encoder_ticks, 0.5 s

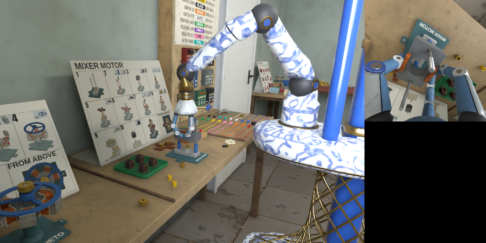R joints -62 43 -36 100 30 49 -77, 449 267 97, -1 -4 -100, 1 100 -4, 45, tips 0 -49 146, 8 20 139, -7 20 139. Torso joints 554. Base. Camera -37 1170 412, 47 -85 -25, -87 -49 3
1344,2534,1635,3185,2385,2608,1170,45,0,-49,146,8,20,139,-7,20,139,554,0,0,2048

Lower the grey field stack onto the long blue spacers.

1349,2545,1644,3189,2389,2591,1168,30,0,-4,130,-9,-5,123,9,-5,122,554,0,0,2048
